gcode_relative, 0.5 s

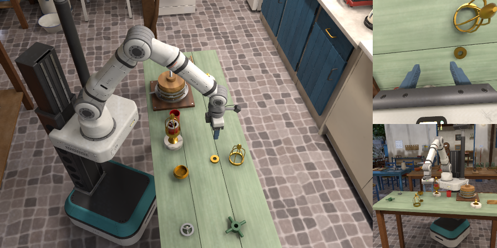R 569 168 116, 0 1 -100, 50 -87 -1, 64. Base. Camera 786 -715 1239, -24 59 -77, 92 38 1

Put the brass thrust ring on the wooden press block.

G91 G1 X32.0 Y-66.1 Z-56.3
